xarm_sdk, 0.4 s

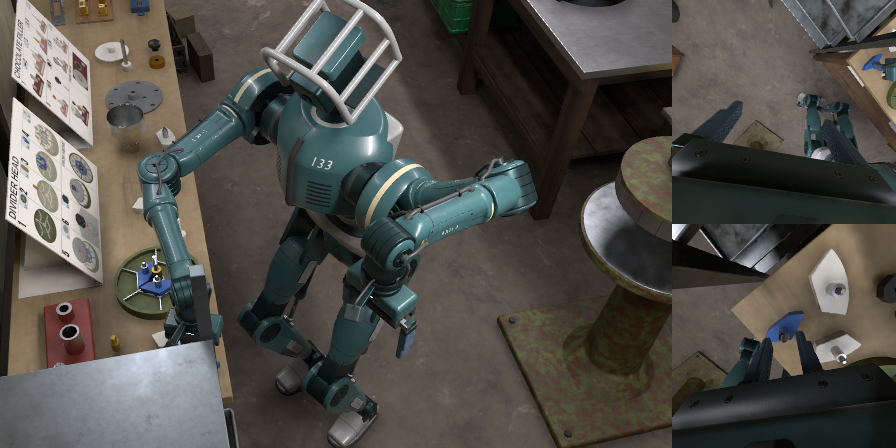R 485 77 68, 0 0 -100, 61 -79 0, 33. L 354 434 414, 0 0 -100, 0 -100 0, 110. Base. Camera 929 871 1426, -50 -47 -73, -72 69 4
right.set_servo_cartesian([484.7, 76.5, 68.5, 179.9, -0.2, 37.9])
right.set_gripper_position(255)
left.set_servo_cartesian([353.5, 434.3, 414.3, 180.0, -0.1, 0.0])
left.set_gripper_position(850)
base.move(0.0, 0.0, 0.0)

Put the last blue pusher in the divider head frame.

right.set_servo_cartesian([484.5, 76.6, 40.4, 180.2, -0.1, 37.9])
left.set_servo_cartesian([353.7, 434.5, 414.0, 180.0, 0.0, 0.0])
